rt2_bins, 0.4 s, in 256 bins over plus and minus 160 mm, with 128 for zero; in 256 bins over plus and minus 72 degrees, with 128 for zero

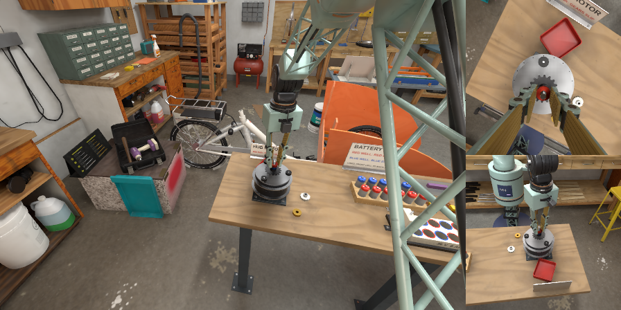R 760 325 185, 0 0 -100, 52 -85 0, 28. Base. Camera 61 241 732, 74 29 -60, 36 -93 0

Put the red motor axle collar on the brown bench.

0 128 128 151 128 128 128 255 128 128 128
